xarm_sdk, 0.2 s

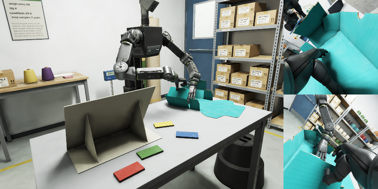R 423 -110 932, 11 30 -95, 33 89 32, 26, tips 13 13 90, 13 66 91, 5 37 63, -8 34 56, -18 33 50. L 428 23 804, 1 -2 -100, -13 99 -2, 81, tips 14 27 95, 20 -109 93, 3 -112 99, -13 -111 92, -33 -104 71. Base. Camera 959 -1264 1281, -59 75 -29, 80 60 -5
right.set_servo_cartesian([422.8, -109.6, 932.1, 161.3, 0.1, 159.6])
right.set_gripper_position(275)
right.move_thumb(13.3, 13.0, 89.9)
right.move_index(13.3, 66.5, 91.2)
right.move_middle(5.1, 36.8, 62.6)
right.move_ring(-8.2, 33.9, 55.7)
right.move_little(-17.8, 33.1, 50.2)
left.set_servo_cartesian([427.8, 22.5, 803.9, -178.6, 0.4, -172.5])
left.set_gripper_position(850)
left.move_thumb(13.6, 26.6, 95.3)
left.move_index(20.3, -108.7, 93.2)
left.move_middle(3.2, -112.3, 99.0)
left.move_ring(-12.7, -110.5, 92.1)
left.move_little(-32.5, -103.6, 71.1)
base.move(0.0, 0.0, 0.0)

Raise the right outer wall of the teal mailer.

right.set_servo_cartesian([424.9, -82.9, 930.6, 162.9, 0.2, 159.1])
right.set_gripper_position(276)
right.move_thumb(14.2, 12.9, 89.9)
right.move_index(13.2, 66.7, 91.0)
right.move_middle(5.1, 35.9, 62.6)
right.move_ring(-8.2, 33.6, 56.1)
right.move_little(-17.6, 33.0, 50.3)
left.set_servo_cartesian([427.0, 23.9, 794.0, -179.1, 0.0, -172.8])
left.move_thumb(10.5, 21.4, 98.4)
left.move_index(20.2, -108.4, 93.3)
left.move_middle(3.2, -103.5, 104.0)
left.move_ring(-12.6, -109.9, 92.4)
left.move_little(-32.0, -103.3, 71.8)
base.move(0.0, 0.2, 0.0)
